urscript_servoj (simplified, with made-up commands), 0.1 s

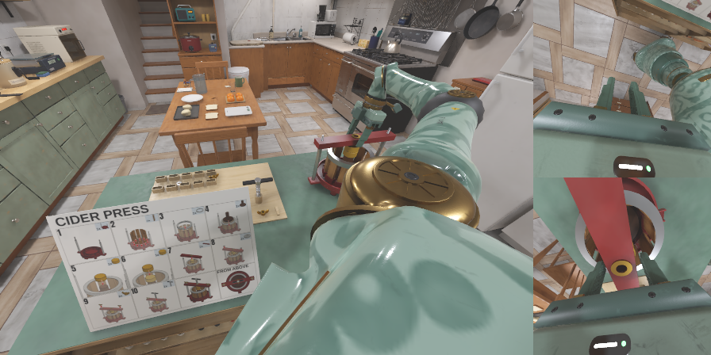R joints 91 107 -90 51 -112 109 -136, 151 -777 217, 13 13 -98, -70 72 0, 62. L joints 122 59 -96 119 153 -122 61, 376 263 350, -1 0 -100, -66 -75 0, 26. Torso joints 395. Base. Head -58 42. Camera 92 -70 589, 40 -63 -67, -84 -54 0
right: servoj([1.5801, 1.8629, -1.5650, 0.8886, -1.9539, 1.9094, -2.3652])
right: rq_move(111)
left: servoj([2.1259, 1.0363, -1.6818, 2.0796, 2.6664, -2.1305, 1.0691])
left: rq_move(194)
set_torso([0.395])
set_base([0.000, 0.000, 0.0000])
set_head([-1.0037, 0.7355])

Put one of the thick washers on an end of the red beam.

right: servoj([1.5700, 1.8659, -1.5475, 0.8917, -1.9625, 1.9209, -2.3676])
left: servoj([2.1261, 1.0371, -1.6817, 2.0798, 2.6668, -2.1310, 1.0689])
set_base([0.000, 0.000, -0.0001])
